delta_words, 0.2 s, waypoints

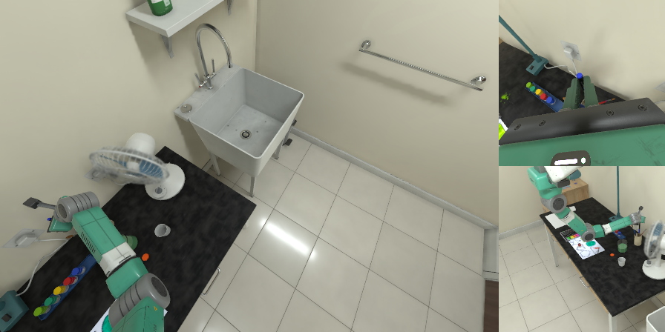R -705 631 81, -83 54 -11, -12 0 99, 10. Base. Camera 869, 0 91 42, 100 0 0

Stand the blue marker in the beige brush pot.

R down 41 away 1 tipaway 0 close 10 B500500500
